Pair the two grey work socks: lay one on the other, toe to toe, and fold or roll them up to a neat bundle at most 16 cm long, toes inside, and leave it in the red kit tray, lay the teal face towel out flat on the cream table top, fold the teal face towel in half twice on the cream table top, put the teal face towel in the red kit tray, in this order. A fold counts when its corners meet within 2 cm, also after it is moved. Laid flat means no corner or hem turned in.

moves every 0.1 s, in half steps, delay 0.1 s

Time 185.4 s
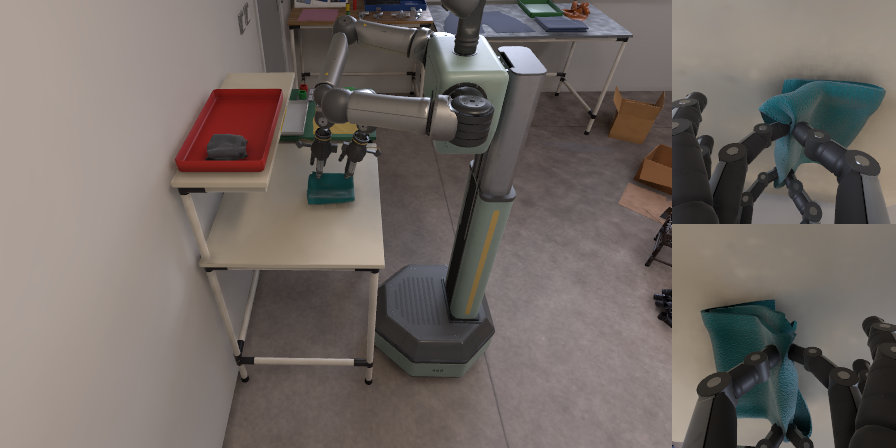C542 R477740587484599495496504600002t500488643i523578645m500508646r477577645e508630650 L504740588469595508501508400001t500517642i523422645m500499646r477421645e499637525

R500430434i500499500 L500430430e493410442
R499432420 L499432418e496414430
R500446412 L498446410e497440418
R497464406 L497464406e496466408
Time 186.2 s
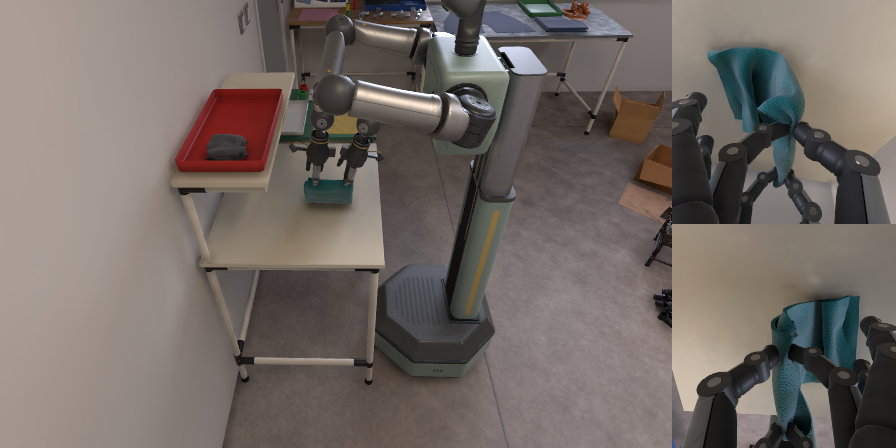C542 R475727549485599496496504600002t500488643i523577645m500508646r477577645e501625617 L503727550469595508501509400001t500517642i523422645m500499646r477421645e498619489

R500552416 L500552416e503558403
R499558426 L499558426
R500558434 L498558436
R501552442 L501554442
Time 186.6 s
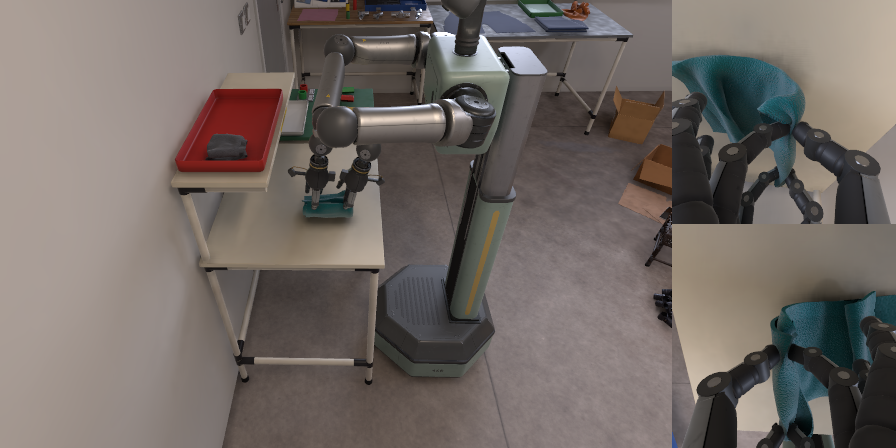C542 R475739532485599496496503600002t500488643i523577645m500508646r477577645e501634598 L502739533469595508501508400001t500517642i523422645m500499646r477421645e499631471

R499546450 L501548448
R500536456 L500536456e528544431
R501526466 L499524468e529542439
R502516478 L502516480
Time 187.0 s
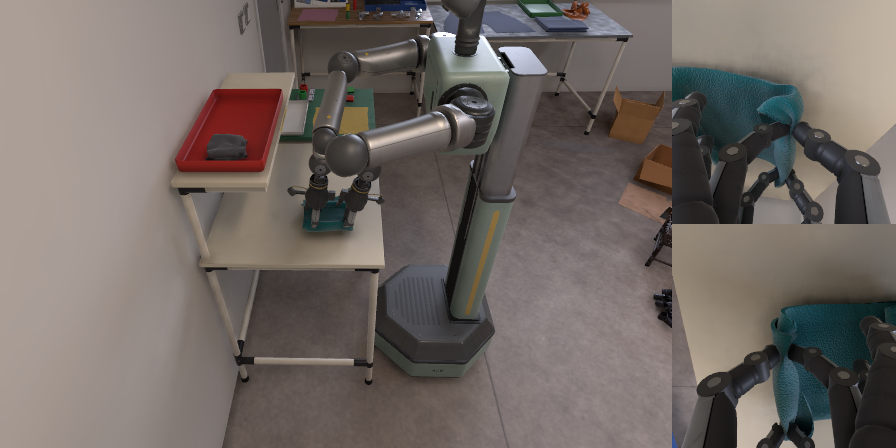C542 R474748522485599496496503600002t500488643i523577645m500508646r477577645e504642587 L502748522469595507501508400001t500517642i523422645m500499646r477421645e505641456

R501508490 L501508490500500500500
hold
hold
L502498502
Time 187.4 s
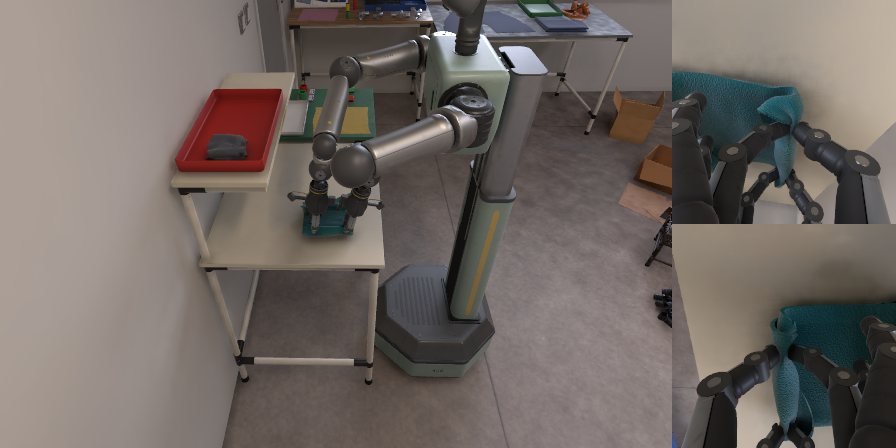C542 R474749520485599496496504600002t500488643i523577645m500508646r477577645e505643585 L502749521469595507501508400001t500517642i523422645m500499646r477421645e506642454

hold
hold
hold
R504498504 L503498506
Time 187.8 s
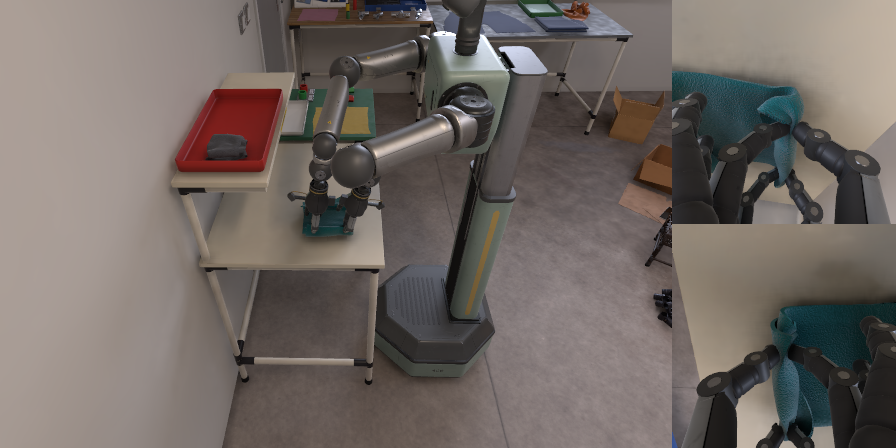C542 R474749520485599496496504600002t500488643i523577645m500508646r477577645e505643585 L502749521469595508501508400001t500517642i523422645m500499646r477421645e506642454

R505498506
hold
hold
hold
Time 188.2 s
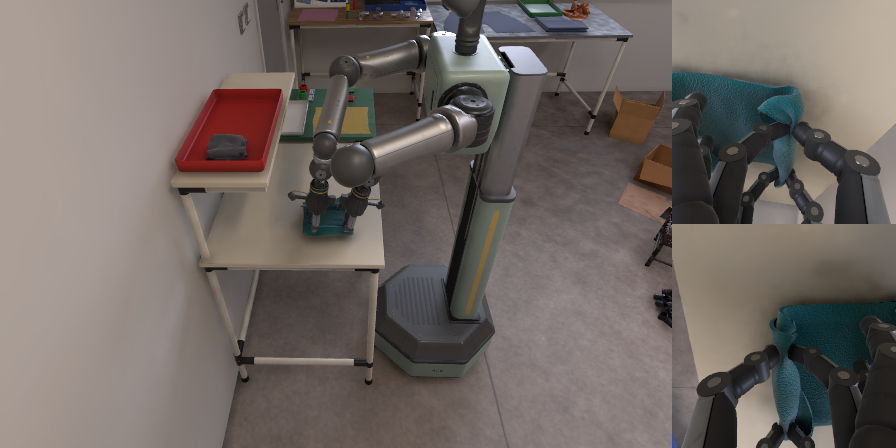C542 R475749521485599496496504600002t500488643i523577645m500508646r477577645e505642586 L502749521469595508501508400001t500517642i523422645m500499646r477421645e506642454

R503490506 L503492506
R501482510 L503482512
R502468518 L504468518
R502456526 L504456524
R503442534 L503442532
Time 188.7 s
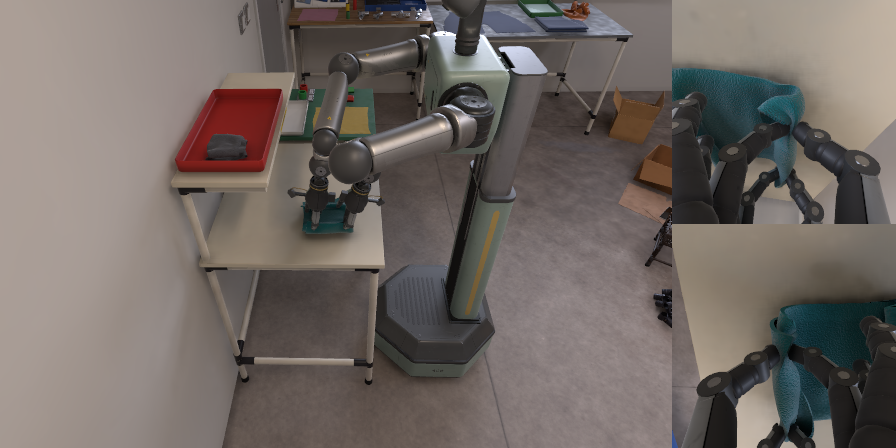C542 R475744523484599496496504600002t500488643i523577645m500508646r477577645e503638590 L502744524469595508501508400001t500517642i523422645m500499646r477421645e504638458

R504430540 L504432540e484444544
R504422548 L504424548e485438554
R505420554 L505420554e489436553
R505420560 L505420558e495428557
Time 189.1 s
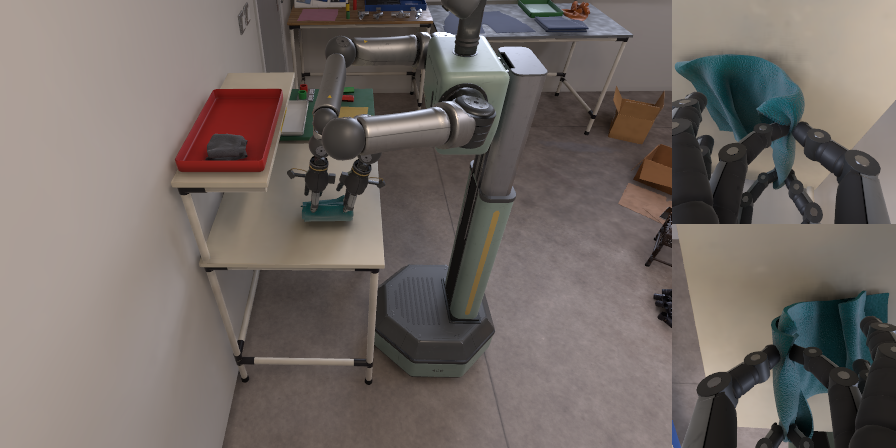C542 R475729532484599495496504600002t500488643i523577645m500508646r477577645e502627602 L502729533469595508501509400001t500517642i523422645m500499646r477421645e501625469

R504420562 L504420562e504408568
R504418568 L504418568e510410567
R505418572e520424564 L505418572e516428561
R505424576e528426564 L507424576
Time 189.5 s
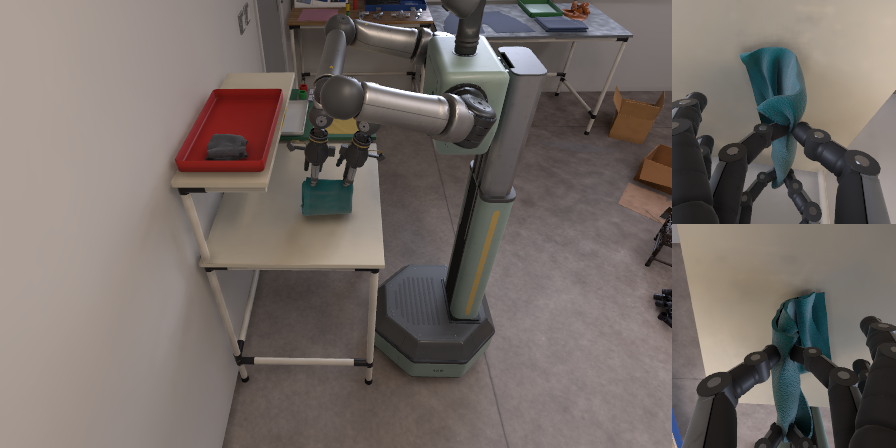C542 R476712546484599495496504600002t500488643i523577645m500508646r477577645e504613617 L503712546470595508501508400001t500517642i523422645m500499646r477421645e503607483

R505426576 L507426576e524438560
R505434578 L505434578e530432564
R505440580 L503440580e528448564
R505446580502500500500e536462565 L505448580
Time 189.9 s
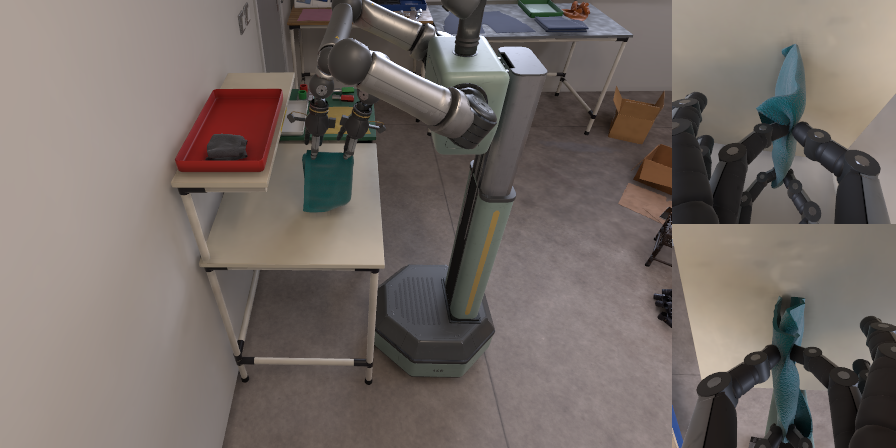C542 R476697562484599495496504600002t500488643i523577645m500508646r477577645e510603634 L504697563470595508500508400001t500517642i523422645m500499646r477421645e508593497

R503452576e543456558 L505452576
R504462564e537468551 L504462564
R505470552 L505470550
R503478534 L503480534
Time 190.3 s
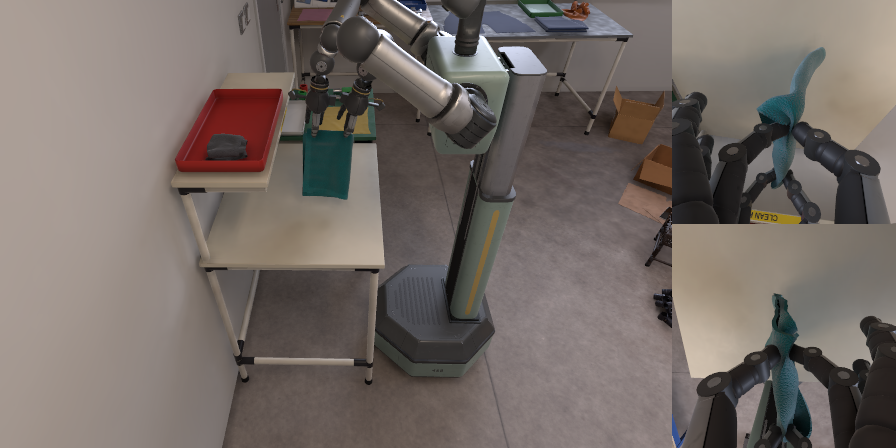C542 R477687578484599495496504600002t500488643i523577645m500508646r477577645e519596646 L504687579470595508501508400001t500517642i523422645m500499646r477421645e512589509

R502486520 L502486522
R503494508
R502496500
hold
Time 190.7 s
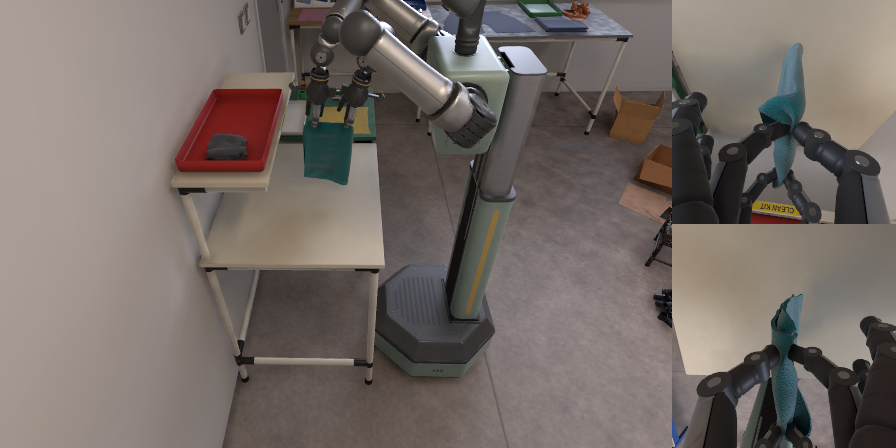C542 R477685583484599496496504600002t500488643i523577645m500508646r477577645e520595649 L504685583470595508500508400001t500517642i523422645m500499646r477421645e513589511

hold
hold
L502498500
hold
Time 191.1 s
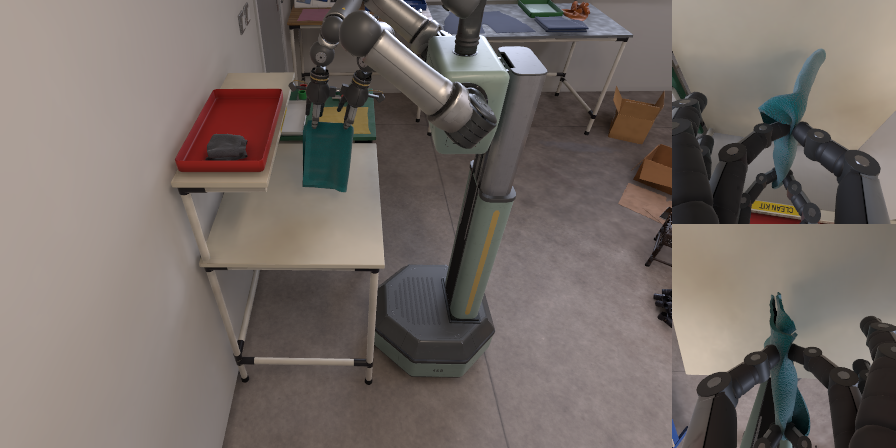C542 R477685582484599496496504600002t500488643i523577645m500508646r477577645e520595649 L504685583470595508500509400001t500517642i523422645m500499646r477421645e513589511

R502500496
hold
hold
hold
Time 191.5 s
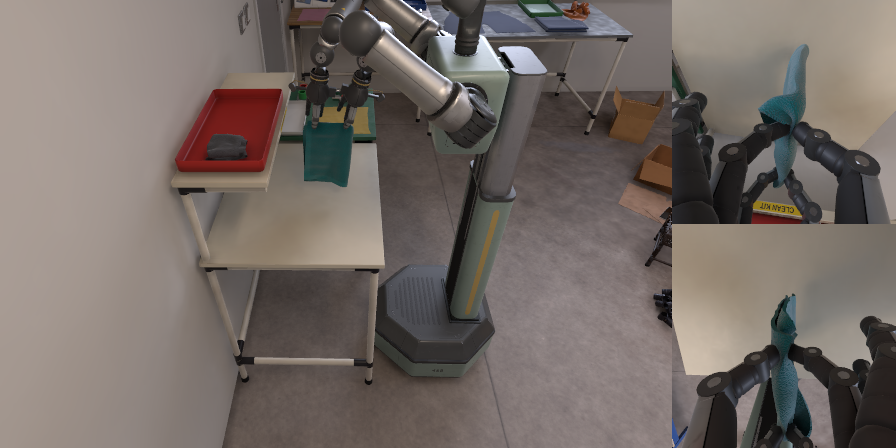C542 R477685582484599496496504600002t500488643i523577645m500508646r477577645e520595649 L504685583470595508500509400001t500517642i523422645m500499646r477421645e513589511

hold
hold
hold
hold
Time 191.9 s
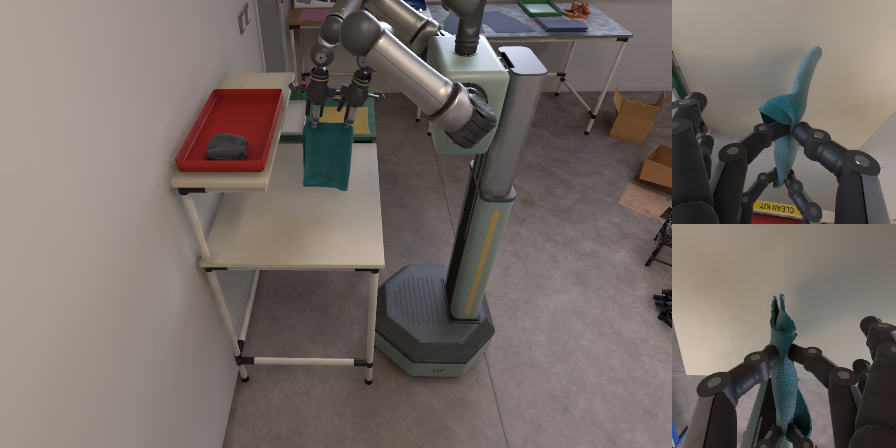C542 R477685582484599496496504600002t500488643i523577645m500508646r477577645e520595649 L504685583470595508500509400001t500517642i523422645m500499646r477421645e513589511

hold
hold
hold
hold
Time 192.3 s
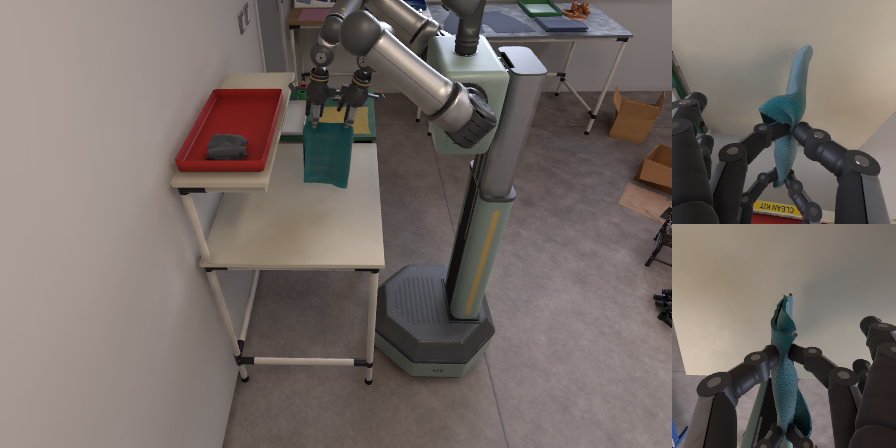C542 R477685582484599496496504600002t500488643i523577645m500508646r477577645e520595649 L504685583470595508500509400001t500517642i523422645m500499646r477421645e513589511

hold
hold
hold
hold
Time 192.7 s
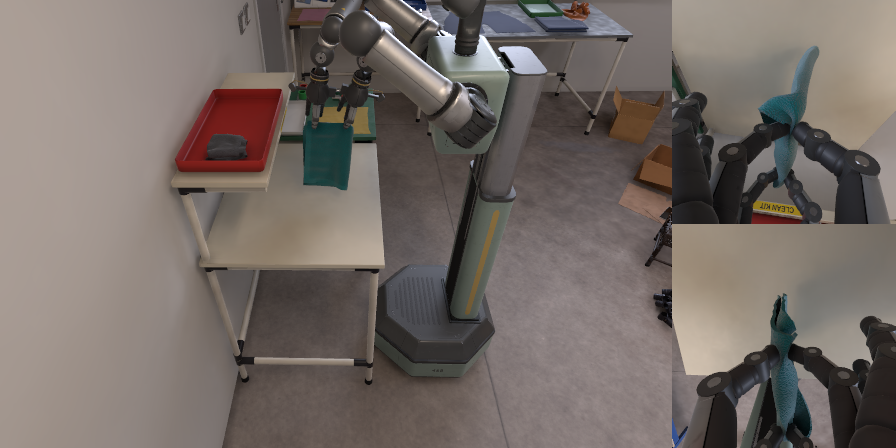C542 R477685582484599496496504600002t500488643i523577645m500508646r477577645e520595649 L504685583470595508500509400001t500517642i523422645m500499646r477421645e513589511

hold
hold
hold
hold
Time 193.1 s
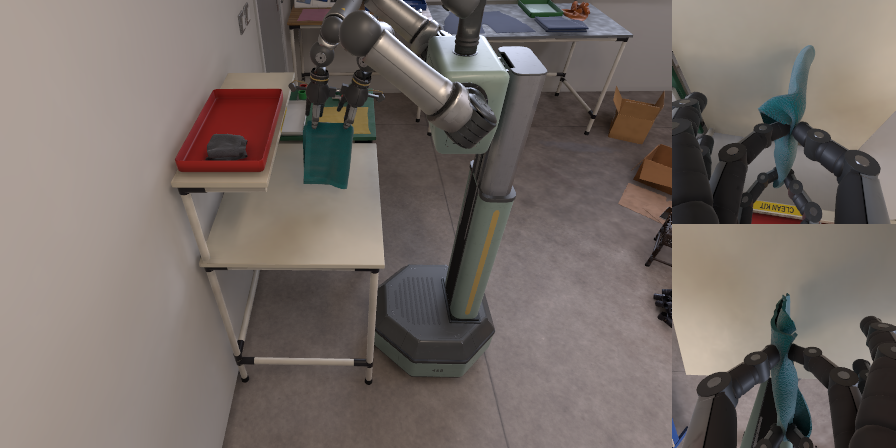C542 R477685582484599496496504600002t500488643i523577645m500508646r477577645e520595649 L504685583470595508500509400001t500517642i523422645m500499646r477421645e513589511

hold
hold
hold
hold
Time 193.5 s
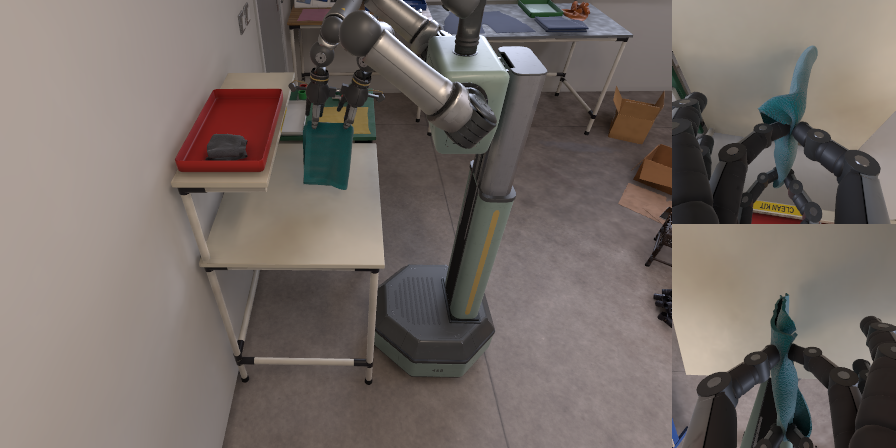C542 R477685582484599496496504600002t500488643i523577645m500508646r477577645e520595649 L504685583470595508500509400001t500517642i523422645m500499646r477421645e513589511

hold
hold
hold
hold
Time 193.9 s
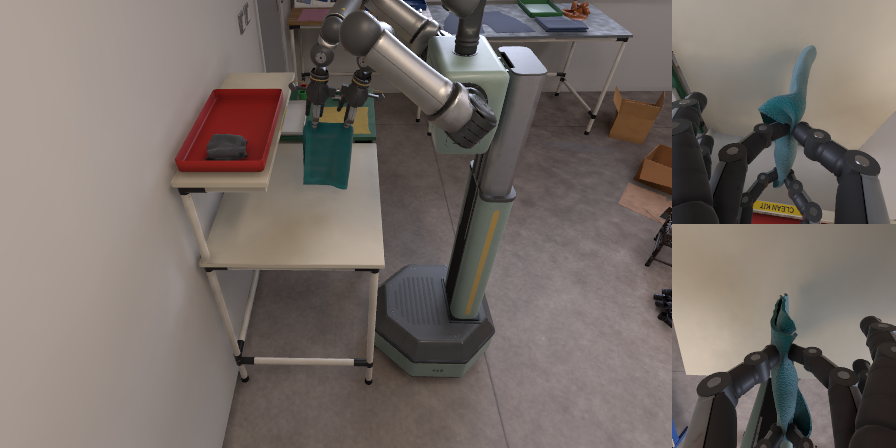C542 R477685582484599496496504600002t500488643i523577645m500508646r477577645e520595649 L504685583470595508500509400001t500517642i523422645m500499646r477421645e513589511

hold
hold
hold
hold
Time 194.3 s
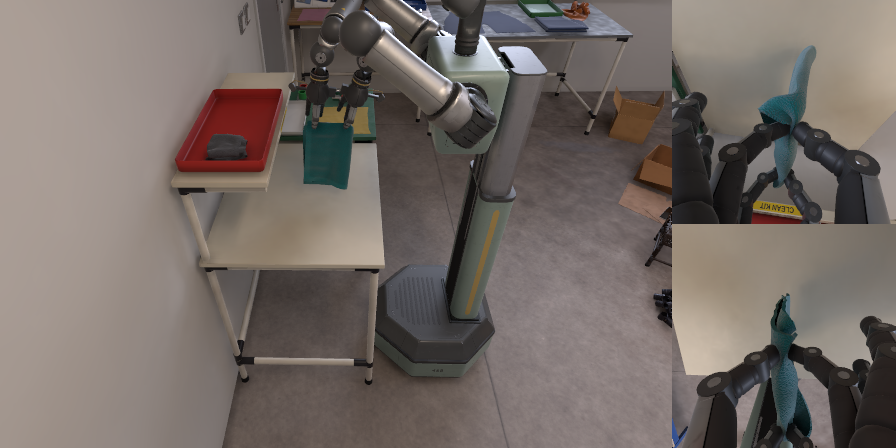C542 R477685582484599496496504600002t500488643i523577645m500508646r477577645e520595649 L504685583470595508500509400001t500517642i523422645m500499646r477421645e513589511

hold
hold
hold
hold
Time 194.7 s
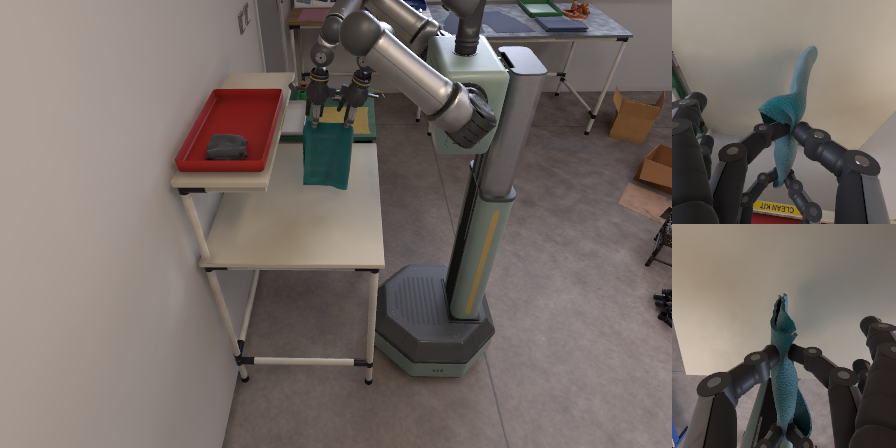C542 R477685582484599496496504600002t500488643i523577645m500508646r477577645e520595649 L504685583470595508500509400001t500517642i523422645m500499646r477421645e513589511

hold
hold
hold
hold
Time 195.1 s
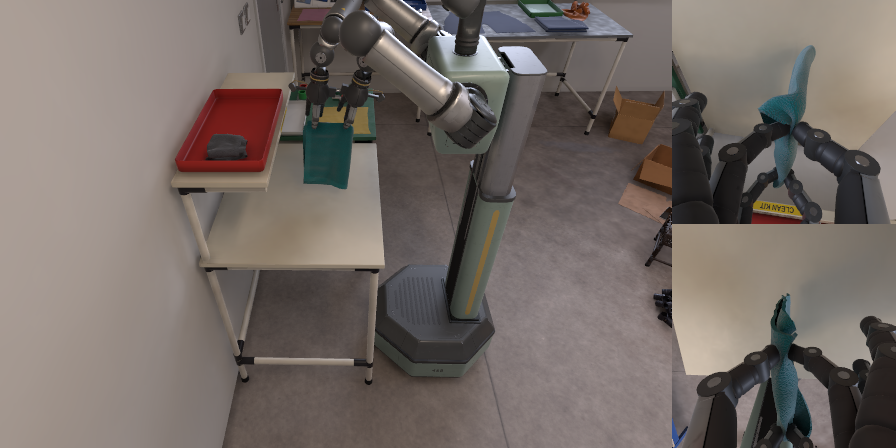C542 R477685582484599496496504600002t500488643i523577645m500508646r477577645e520595649 L504685583470595508500509400001t500517642i523422645m500499646r477421645e513589511

R502500504 L502502504
R503502510498500500500 L503504510498500500500
R504508520 L504508520496498500500
R505512532496500500500 L505512532496498500500
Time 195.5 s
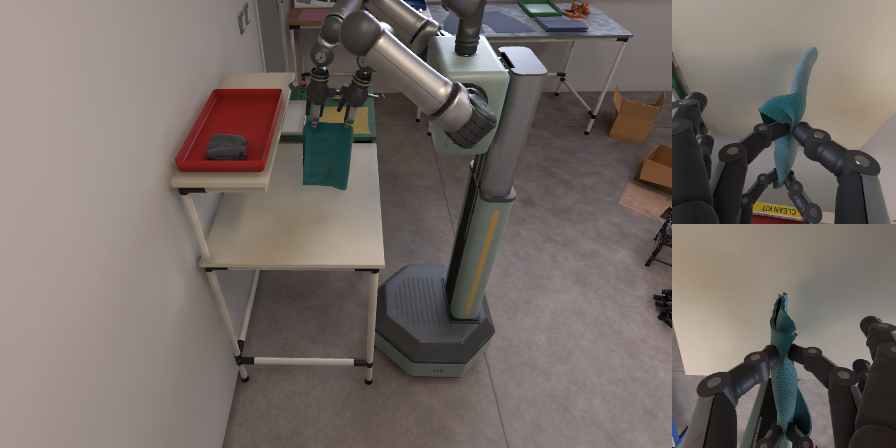C542 R477686584484599495496505600002t500488643i523577645m500508646r477577645e521596651 L504686585470595506501507400001t500517642i523422645m500499646r477421645e513590515

R504516542494498499500 L506516542496498500500
R504518546494498499500 L504518546494498501500
R504518542496500500500 L504518542
R505514534496500500500 L505516534496500500500
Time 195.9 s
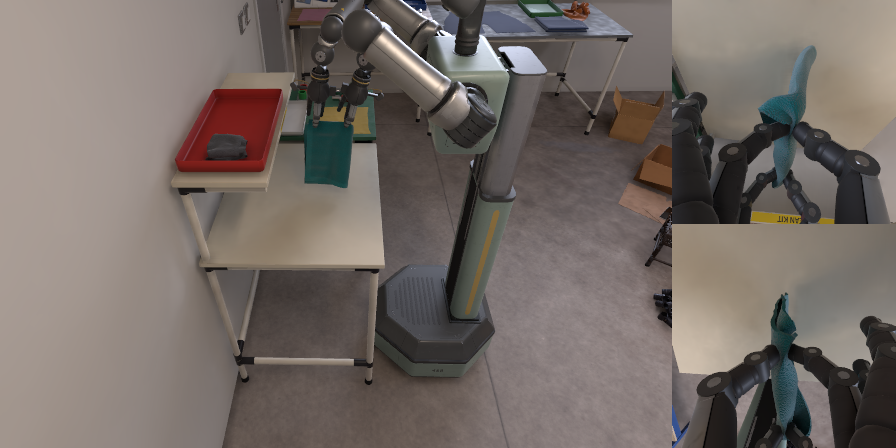C542 R478690594485598491495509600002t500488643i523577645m500508646r477577645e525601662 L505690595470595502502503400001t500517642i523422645m500499646r477421645e515593527

R504510520 L504510520
R503506510498498500500 L503504510
R502506498 L502506496
R501510486 L503510486500500500500
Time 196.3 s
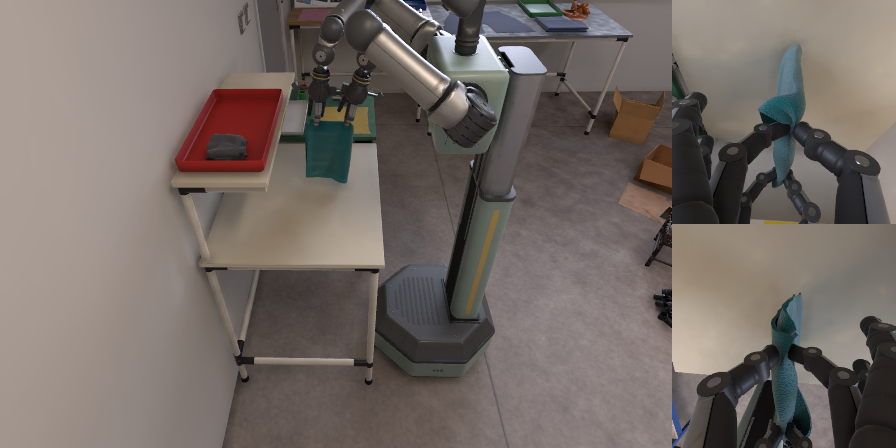C542 R478692597485598489495511599002t500488643i523577645m500508646r477577645e526603665 L505693598470595501502502400001t500517642i523422645m500499646r477421645e516594531

R499520472 L501520472e491504487
R500528458 L500528460
R501534446e464510453 L499534446
R500538436e461508443 L500538436502500500500
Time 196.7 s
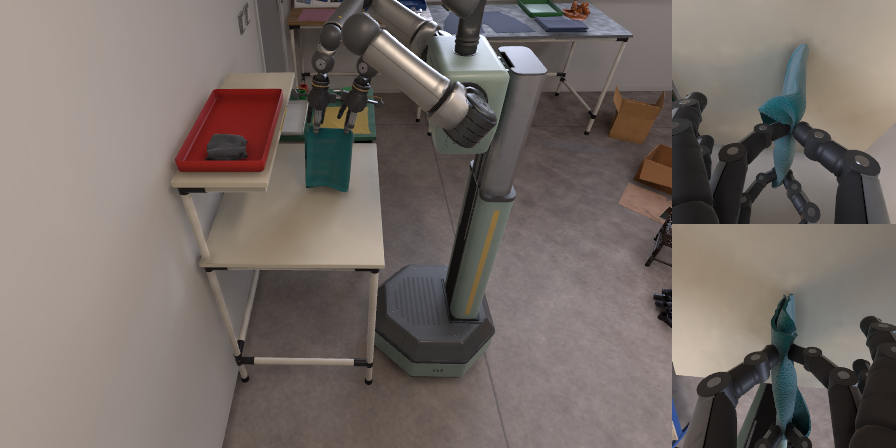C542 R478698589485598489495510599002t500488643i523577645m500508646r477577645e520605659 L505699590470595501502502400001t500517642i523422645m500499646r477421645e513596526

R500536430502500502500e458512436 L499536428
R499532428504502502500e458514432 L499532428502500500500
R501532426 L499532426504502500500
R501534426504500500500 L499534426504502500500
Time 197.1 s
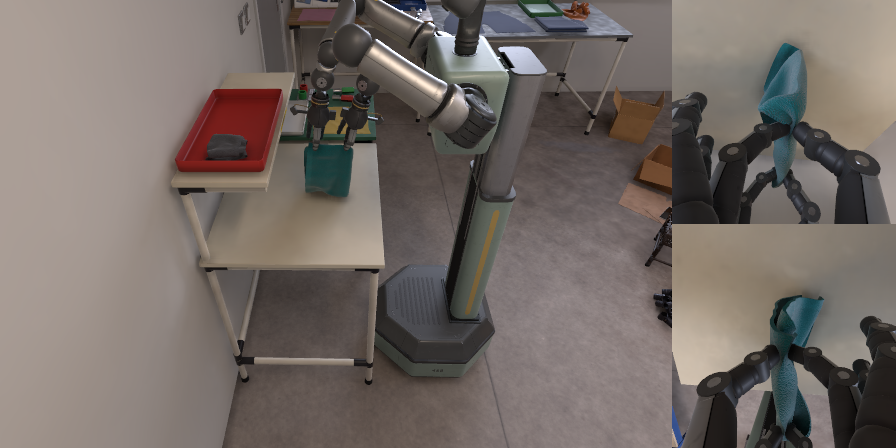C542 R477706574485598491496508600002t500488643i523577645m500508646r477577645e511607644 L504706575470595503502504400001t500517642i523422645m500499646r477421645e507599514

R499538426 L499540426
R499542426502500502500 L499544426502500500500e481522442
R499548428502500502500 L499548428504502500500e482526437
R500550430504500502500 L500550430504502502500
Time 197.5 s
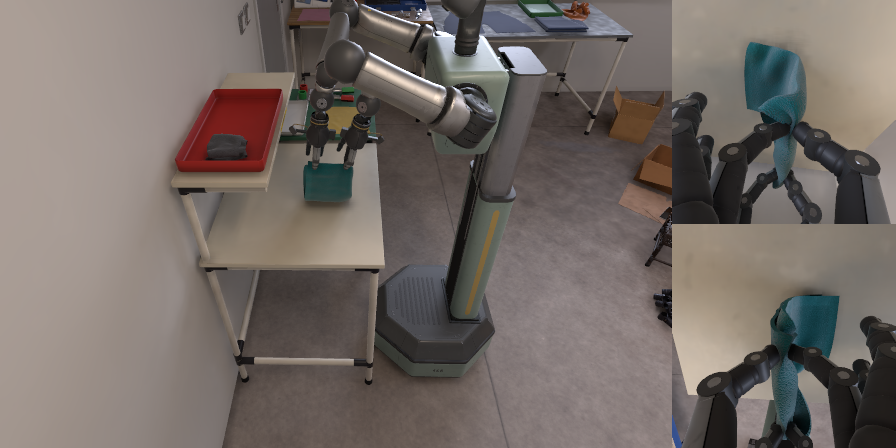C542 R476716558485599494496506600002t500488643i523577645m500508646r477577645e505613626 L503716559470595506501506400001t500517642i523422645m500499646r477421645e503604501

R500554432 L500552432
R500556434 L500556434502500500500
R500558436500502500500 L500558438
R501560440 L501560440
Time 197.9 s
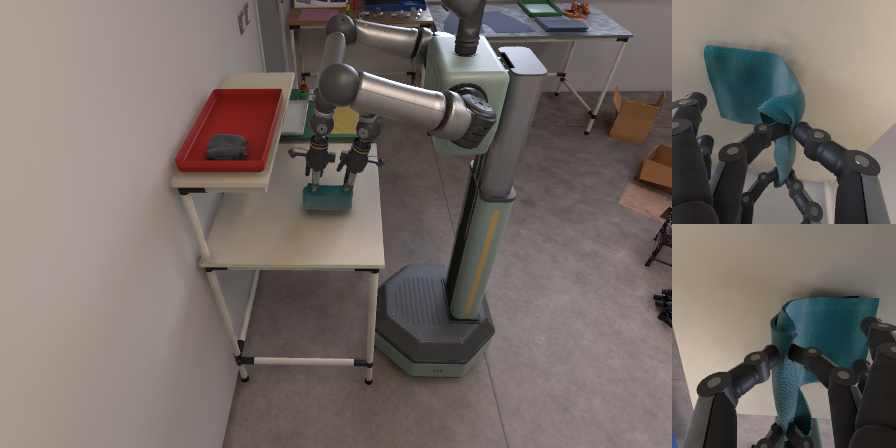C542 R475729544485599496496504600002t500488643i523577645m500508646r477577645e502623610 L503729545470595508501508400001t500517642i523422645m500499646r477421645e499614489

R501560442500500502500 L501560442m500535475
R501556444 L499556446e499574420
R501552446 L499552448e506582411
R500546452 L501548450500500500500t500481492m500535474
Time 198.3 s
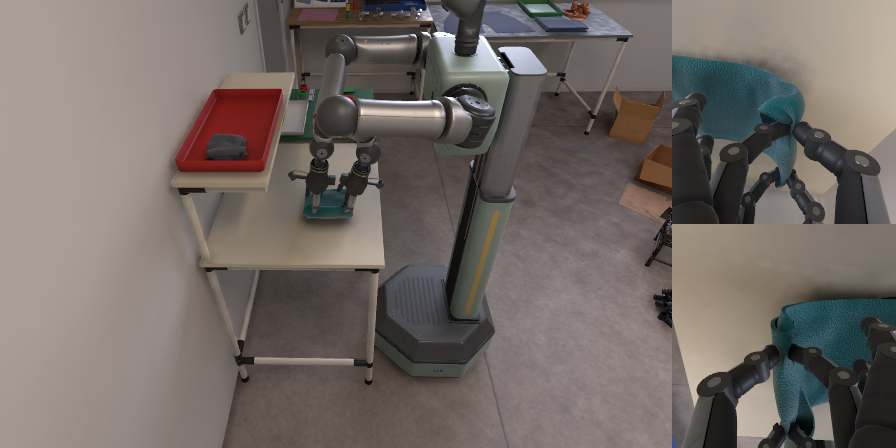C542 R475742531485599496496503600002t500488643i523577645m500508646r477577645e502633595 L502742532470595507501508400001t500518642i523422645m500499646r477421645e499629473

R500534460 L500536460
R501526470 L501526470
R502516482 L502516482
R501510488 L501508490e509522471
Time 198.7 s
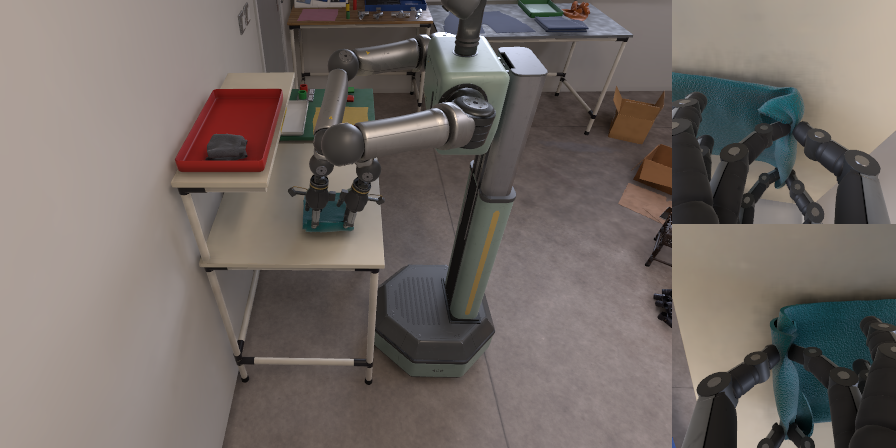C542 R475748524484599496496503600002t500488643i523577645m500508646r477577645e504639587 L502748524470595507501508400001t500518642i523422645m500499646r477421645e502635463

L502504496e510516479
Re498512500
hold
L502498504
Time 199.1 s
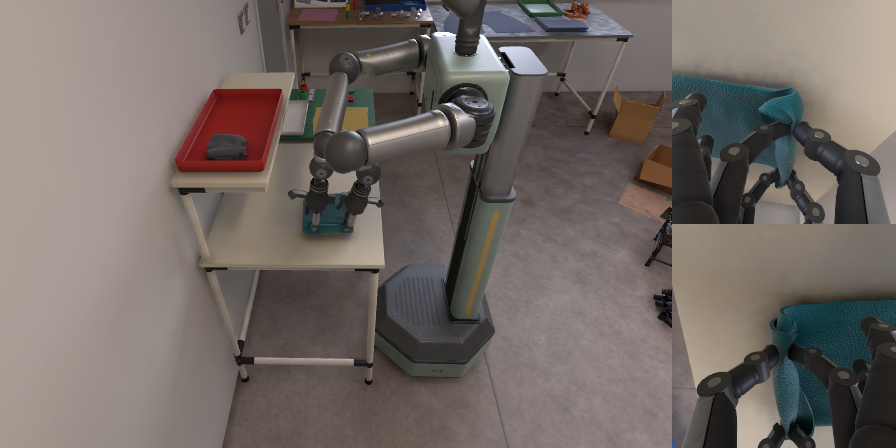C542 R474749523484599496496503600002t500488643i523577645m500508646r477577645e504641587 L502749523470595507501508400001t500518642i523422645m500499646r477421645e503637461

R502496502
hold
R504498502
R504498504
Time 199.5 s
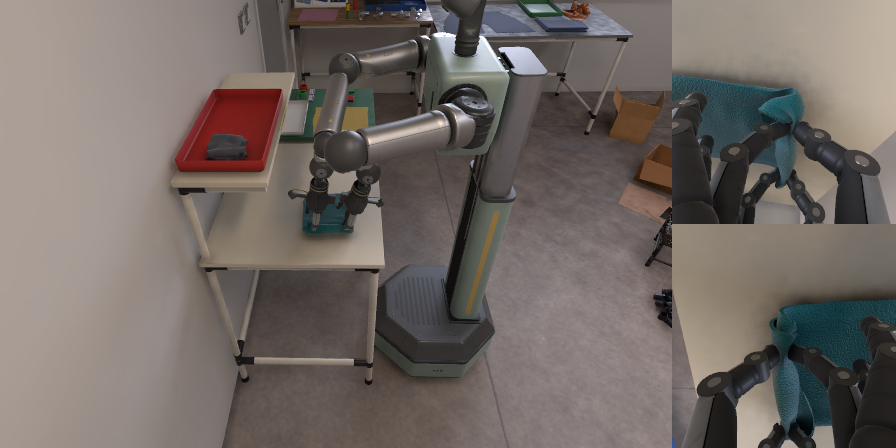C542 R475749523484599496496503600002t500488643i523577645m500508646r477577645e504641587 L502749524470595507501508400001t500518642i523422645m500499646r477421645e503637461

hold
hold
hold
R502502500t500518491i500503499m500470481r500503499 L502500498t500483493i500498499m500530478r500498499e500496498
R502504496t500503497i500511494m500489492r500512494 L502504496t500495498i500488494m500508492r500489494e500490502
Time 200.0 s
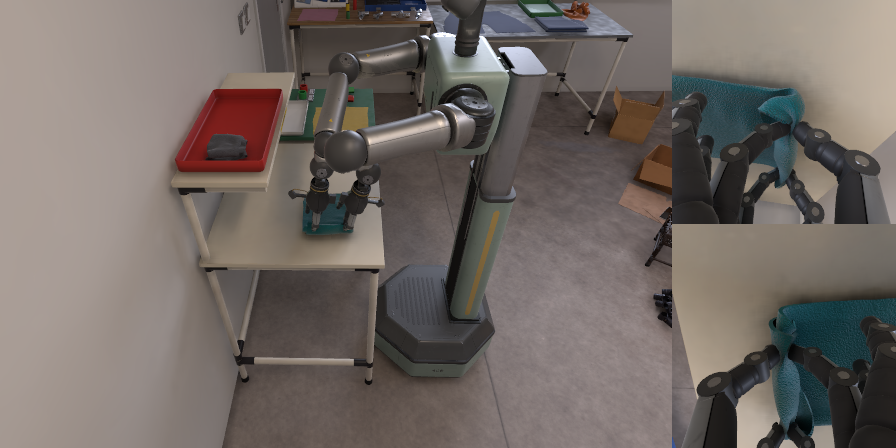C542 R475749523484599496496503600002t500488643i523577645m500508646r477577645e504641587 L502749524470595507501508400001t500518642i523422645m500499646r477421645e503637461

R503504494t500486501i500518490m500513500r500516491 L501504494t500509502i500486492m500481500r500486492e498490502
R503504492498500498500t500481502i500516490m500522501r500517489 L503504492t500514502i500483489m500472500r500482487e498492500
R502504482494500499500t500479502i500513491m500524501r500514490 L504504482496498500500t500517503i500487491m500469501r500485489e505502489
R503506472492498501500t500487501i500510492m500515501r500510492 L503506470492498501500t500510502i500489492m500482501e505512484
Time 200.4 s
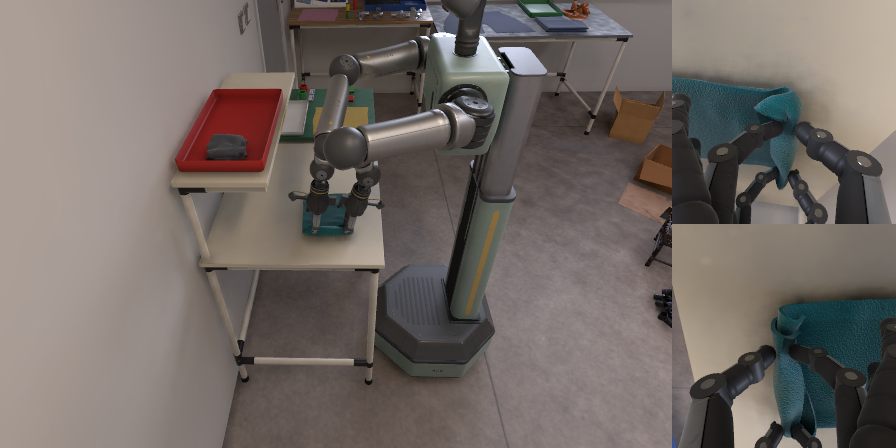C542 R475750521485599495496505600027t500476644i523594636m500521646r477594636e505642585 L502750521470595507501508400027t500525644i523406636m500481646r477405636e503635461

R504506459488498501500t500495500m500505500r500506495 L502506460488496499500i500493494m500494500e508516481
R504500451484498499500 L504500451484496499500t500501500i500497497e504518482
R504488459482498500500 L502486458484494499500e503510488
R502472474486498499500 L502472476486496499500i500497497e495494507
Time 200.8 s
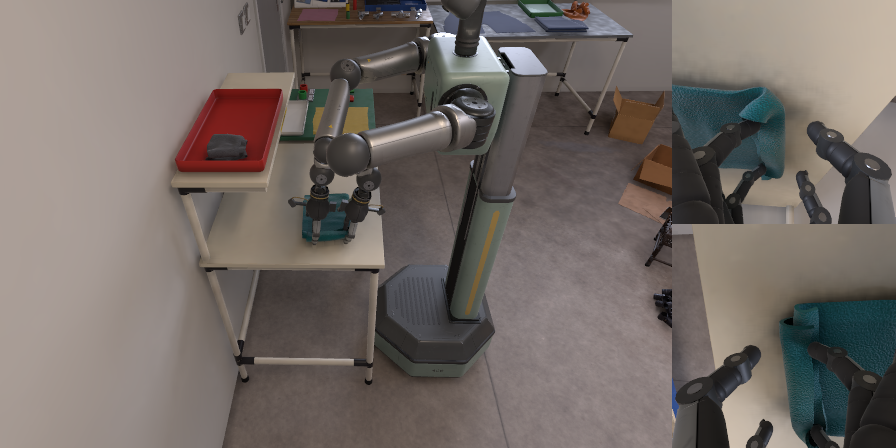C542 R475751511485598485495514599045t500468645i523602629m500531646r477602630e505645584 L502751512470595497503498400045t500532645i523400631m500469647r477398629e504638457

R496458502494500501500 L498462502e492476519
R491454531504502502500t500498500m500502500 L491454529498502500500t500502500m500498500
R483458558514506501500t500494500m500505500 L483458556504506502500t500505500m500495500
R479470578522508500500t500491500m500509500 L479470576508508501500t500509500m500492500
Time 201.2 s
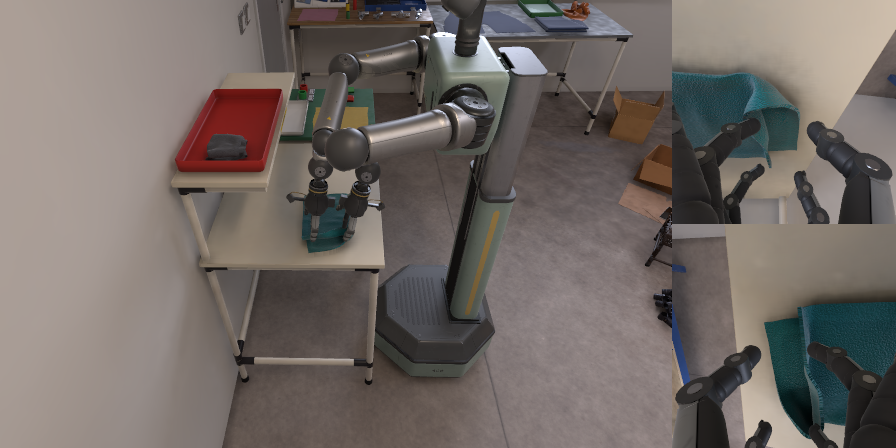C542 R473743513485598484495515599046t500468645i523602629m500531646r477602629e504638588 L501743514470595493504494400046t500533645i523400631m500469647r477398629e502632463

R478486590522508500500t500491500m500509500 L478488586508506499500t500509500m500491500
R482502594518506500500t500493500 L482502590506506499500t500507500e476506568
R492514585510504499500 L492514585e477512576
R497518575504502500500 L499520574502502502500
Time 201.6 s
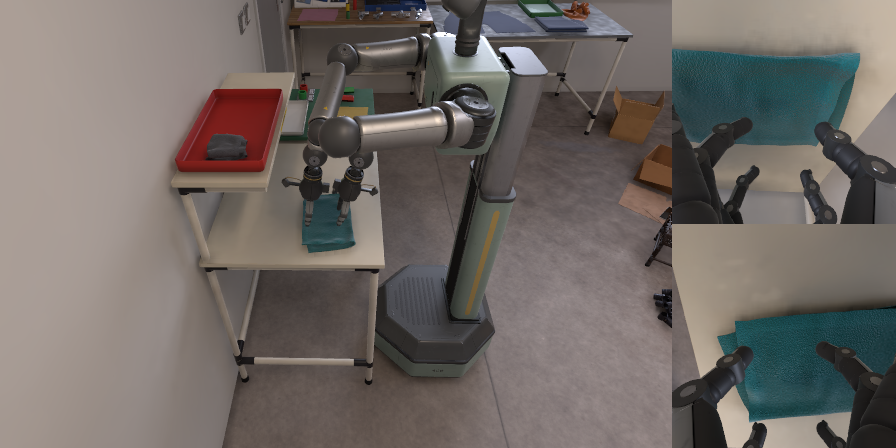C542 R469741532484599499501501600063t500459645i523602629m500540646r477602629e502635596 L496742532470595500499499400063t500541645i523400631m500460647r477398629e497633477

R501516554 L503516554
R503512532 L503510534
R503506514 L503504514
R502502504502500500500
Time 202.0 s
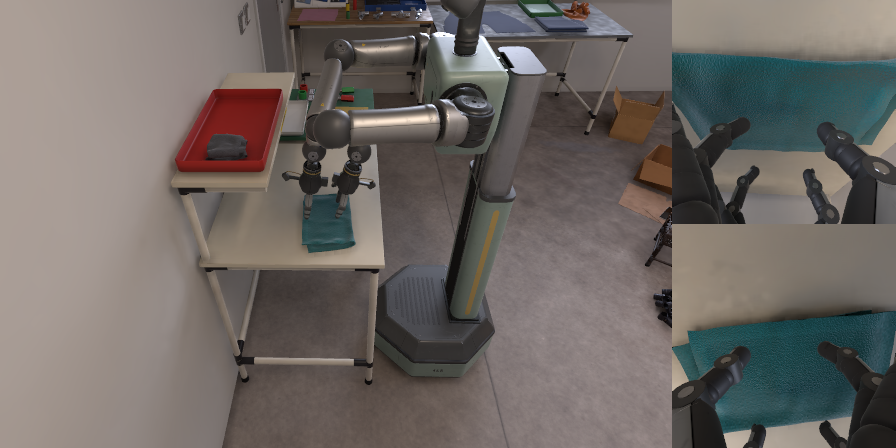C542 R469745542485599499501501600065t500458645i523602629m500541646r477602629e501636602 L496745542470595500498500400065t500542645i523400631m500459647r477398629e496636485

L502500500
hold
R502498502
hold
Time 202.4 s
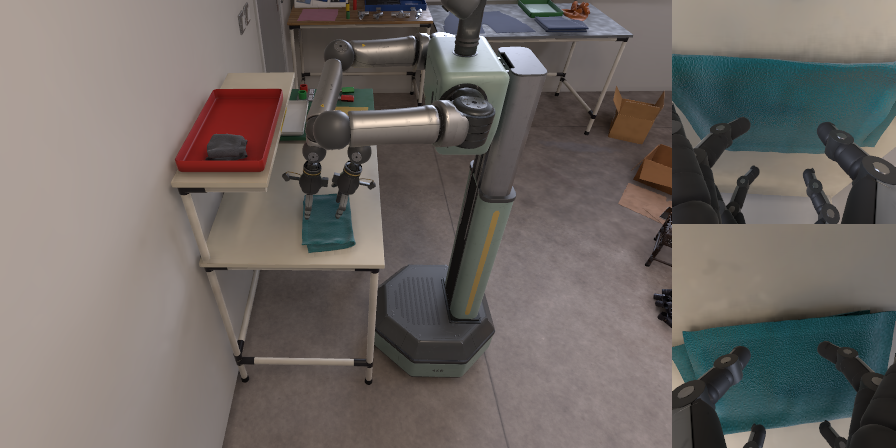C542 R469745542485599500501500600065t500458645i523602629m500541646r477602629e501636602 L496745542470595500498500400065t500542645i523400631m500459647r477398629e496637485

hold
R500496502
hold
hold
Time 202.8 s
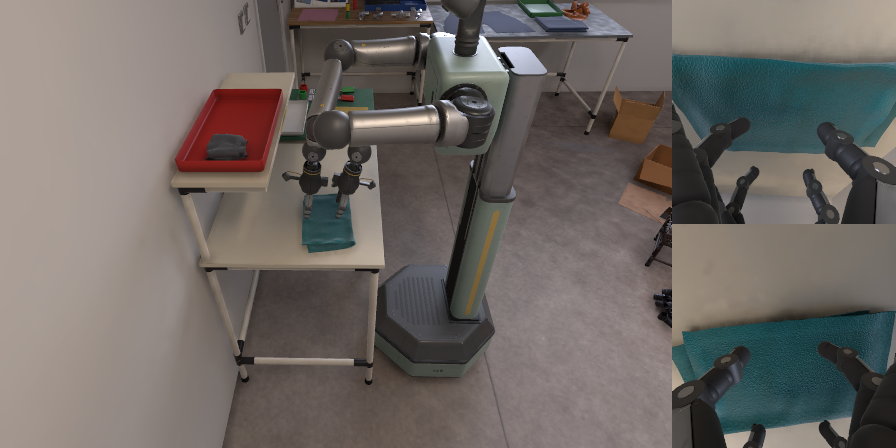C542 R469745542485599500501500600065t500458645i523602629m500541646r477602629e501635602 L496745542470595500498500400065t500542645i523400631m500459647r477398629e496637485

hold
R503498510498506500500t500504500m500496500 L499496490498506498500t500496500i500498498m500504500
R504496522498514500500t500507500m500493500 L496492474498514496500t500493500m500507500
R503492538496526500500t500510500m500490500 L492488455495524492500t500490500m500510500
R503490552494536499500t500512500m500489500 L488486437491534489500t500488500m500511500
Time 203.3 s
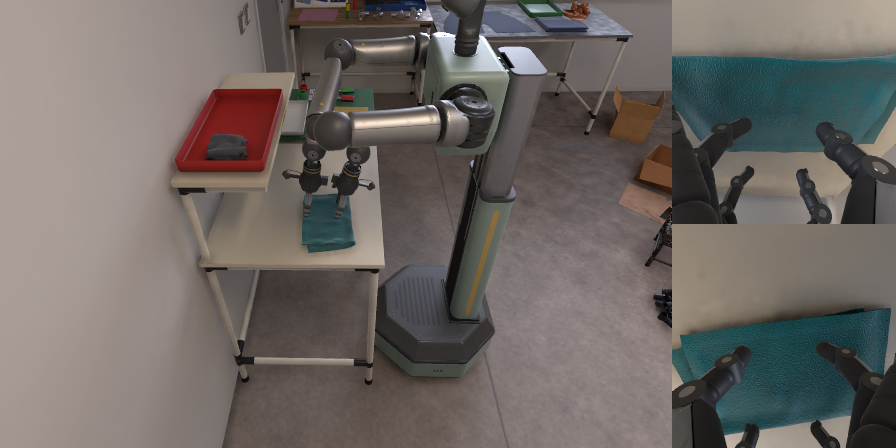C542 R469744546485599500508501600057t500461645i523602629m500536646r477602629e500635607 L495744538472596501491499400057t500538645i523400632m500464647r477398629e497635477

R504490564494546497500t500503500m500495500 L481486425489546487500t500498500m500502500e532472407
R504490568494554497500t500512498i500496504m500483496r500496503 L475486424489554485500t500492499i500499499m500511498r500501501e536470412
R501494560494560497500t500502500i500501500m500498500r500501500 L466490437491560485500t500498500i500497497m500501500r500500499e534476429
R499500552495566494500t500502500m500498500 L460496453493566487500t500495500i500497497m500504500e526498449
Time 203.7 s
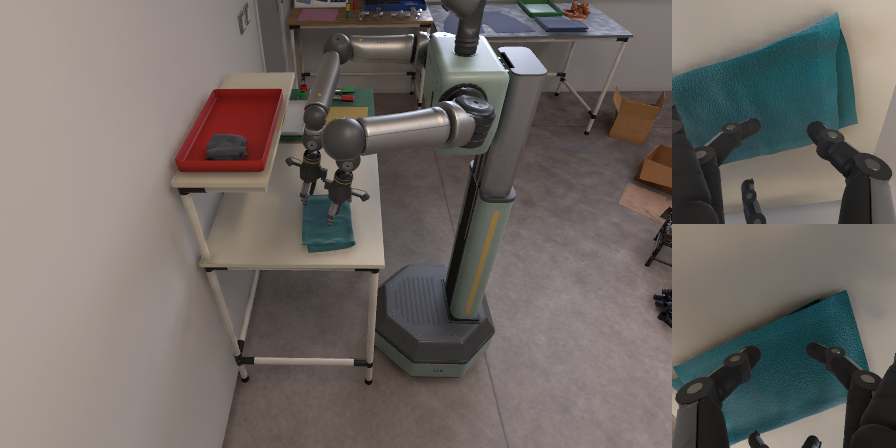C542 R469742559487599501544505590035t500471644i523601630m500523645r477600631e500636621 L490742522482598502456494410040t500531645i523401632m500473646r477398630e504629459

R494504543495572492500t500500501i500501499m500504502 L451504470493572487500t500494499i500497497m500508499r500500499e512512475
R493508535495574490500i500501499 L444510481493576487500t500485496i500500499m500522493r500501501
R495510531495574490500t500501500 L443512489495576484500t500498500i500496497m500500501r500496497
R493510529495574490500 L445512493495576486500t500502501i500498498m500494502r500497497
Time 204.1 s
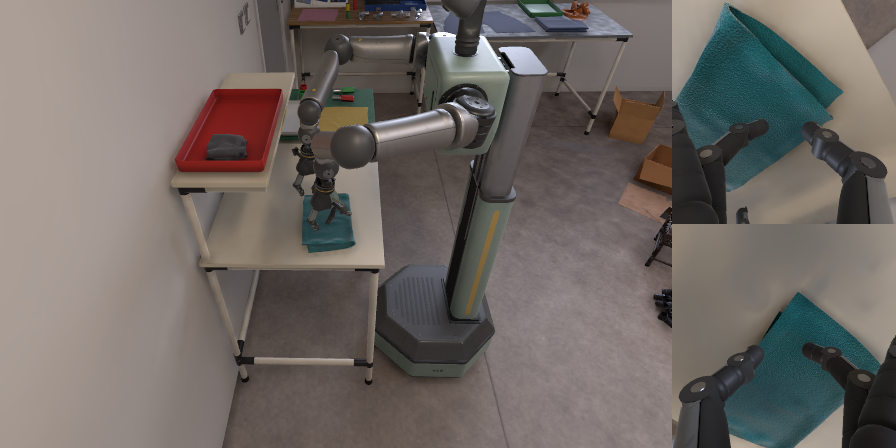C542 R468744567494600502584504554037t500472645i523601630m500526647r477603629e500642626 L479743516494600504416497445018t500522643i523403634m500486643r477402633e505630457

R495508529495568492500 L449510495497570488500i500494495r500496496
R498508524497558492500e501506508 L457508494497560490500i500496496r500496496e481516536
R497504516497542494500e502490502 L472504497497542492500r500496496
R499500508498526498500e498494500 L484504497498526496500i500498498
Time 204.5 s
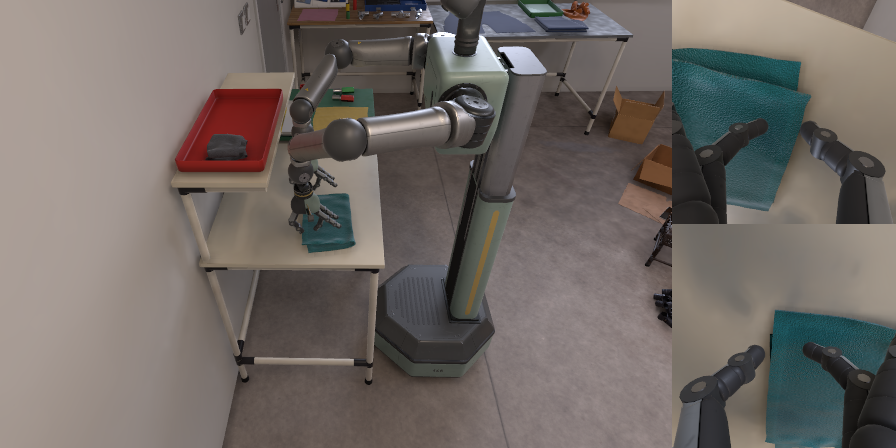C542 R467746573501600501600499510036t500472645i523601630m500526647r477603629e501643629 L469746514505600501401505490032t500526645i523399631m500476646r477401633e502631464

R501500506500512500500 L492500499498514498500
L500498500
R502498502500500500500
Lr500496496
